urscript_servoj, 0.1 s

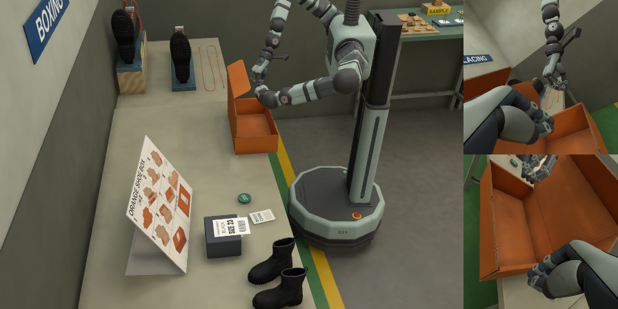R joints 132 11 44 119 18 10 -35, 439 23 924, 0 2 -100, 68 74 1, 0, tips 12 35 104, 18 42 106, 3 41 105, -11 42 102. L joints 137 75 20 109 2 -46 -90, 421 225 956, -6 -58 -81, -44 75 -50, 0, tips 11 -34 104, 17 -39 104, 4 -42 104, -10 -42 102. Torso joints 698. Base. Camera 486 1927 1890, 4 -81 -58, -100 -4 -1
servoj([2.2973, 0.1900, 0.7707, 2.0816, 0.3197, 0.1807, -0.6086]) # right
rq_move(255) # right
set_thumb([0.012, 0.035, 0.104]) # right
set_index([0.018, 0.042, 0.106]) # right
set_middle([0.003, 0.041, 0.105]) # right
set_ring([-0.011, 0.042, 0.102]) # right
servoj([2.3962, 1.3101, 0.3570, 1.9069, 0.0302, -0.8073, -1.5664]) # left
rq_move(255) # left
set_thumb([0.011, -0.034, 0.104]) # left
set_index([0.017, -0.039, 0.104]) # left
set_middle([0.004, -0.042, 0.104]) # left
set_ring([-0.010, -0.042, 0.102]) # left
set_torso([0.698])
set_base([0.000, 0.000, 0.0000])

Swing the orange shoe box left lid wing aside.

servoj([2.2966, 0.1787, 0.7756, 2.0758, 0.3249, 0.1793, -0.6002]) # right
set_thumb([0.013, 0.038, 0.103]) # right
set_index([0.018, 0.040, 0.105]) # right
set_middle([0.004, 0.040, 0.105]) # right
set_ring([-0.011, 0.043, 0.102]) # right
servoj([2.3958, 1.3150, 0.3539, 1.8990, 0.0299, -0.8176, -1.5709]) # left
set_thumb([0.013, -0.038, 0.103]) # left
set_index([0.018, -0.039, 0.105]) # left
set_middle([0.003, -0.041, 0.104]) # left
set_ring([-0.010, -0.043, 0.102]) # left
set_base([0.000, 0.021, 0.0148])
